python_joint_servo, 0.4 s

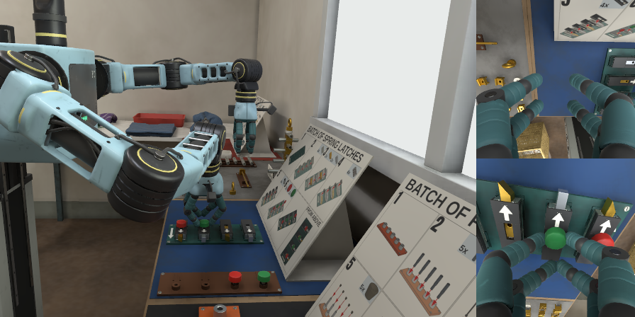R joints 59 27 -77 107 -111 83 66, 388 4 47, -4 24 -97, -99 -16 0, 18, tips 18 -17 130, 19 17 131, -19 7 127, -19 -5 127. L joints 93 45 -87 94 -88 95 -40, 506 197 189, 0 -1 -100, 0 -100 1, 30, tips 19 23 131, 19 -23 131, -19 -23 131, -19 23 131. Torso joints 664. Base. Camera 371 -888 419, 11 97 -24, 99 -10 4
right.servo_j([1.031, 0.479, -1.346, 1.876, -1.943, 1.444, 1.157])
right.gripper.move(0.018)
right.move_thumb(0.018, -0.017, 0.130)
right.move_index(0.019, 0.017, 0.131)
right.move_middle(-0.019, 0.007, 0.127)
right.move_ring(-0.019, -0.005, 0.127)
left.servo_j([1.620, 0.781, -1.512, 1.640, -1.529, 1.654, -0.706])
left.gripper.move(0.030)
left.move_thumb(0.019, 0.023, 0.131)
left.move_index(0.019, -0.023, 0.131)
left.move_middle(-0.019, -0.023, 0.131)
left.move_ring(-0.019, 0.023, 0.131)
torso.move(0.664)
base.move(0.000, 0.000, 0.000)

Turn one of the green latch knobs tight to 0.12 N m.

right.servo_j([0.907, 0.445, -1.275, 1.980, -2.296, 1.575, 2.258])
right.gripper.move(0.004)
right.move_thumb(0.018, -0.003, 0.125)
right.move_index(0.019, -0.005, 0.121)
right.move_middle(-0.019, -0.004, 0.121)
right.move_ring(-0.019, 0.006, 0.121)
left.servo_j([1.622, 0.780, -1.511, 1.639, -1.528, 1.657, -0.705])
left.move_thumb(0.019, 0.024, 0.131)
left.move_middle(-0.019, -0.024, 0.131)
torso.move(0.663)
